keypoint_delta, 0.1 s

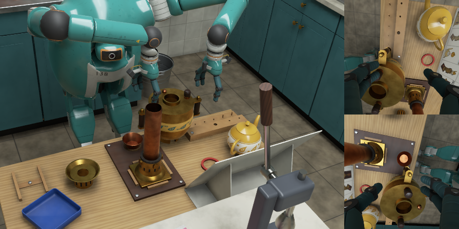R -29 895 1300, -4 100 7, -63 -8 77, 76, tips 0 -47 145, 12 46 147, -12 46 146. L 201 915 1378, -3 100 4, 51 5 -86, 88, tips 0 53 146, 12 -52 147, -12 -52 147. Base. Camera 1163, 4 60 80, 100 -7 0

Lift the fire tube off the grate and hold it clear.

R503470484516498500487504485t500500500i500501500m500500500 L490505454509496489501505495t500500500i500500500m500500500 B500500500
